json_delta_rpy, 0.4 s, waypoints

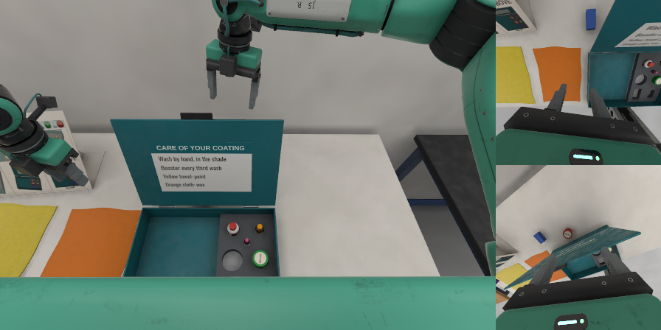R 593 40 417, -12 8 -99, -32 -95 -4, 91. L 411 405 338, 0 -1 -100, -21 -98 1, 47. Base. Head 0 54. Camera 127 4 789, 58 0 -82, 0 -100 0

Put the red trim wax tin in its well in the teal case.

{"right": {"position": {"x": -30.9, "y": 75.5, "z": 22.2}, "rotation": {"roll": -5.8, "pitch": -12.8, "yaw": 15.1}, "grip": 0.98}, "left": {"position": {"x": -6.6, "y": 104.8, "z": 7.2}, "rotation": {"roll": 0.0, "pitch": 0.1, "yaw": -8.3}}, "base": {"forward": 0.1, "left": -0.2, "turn_left": 0.0}}
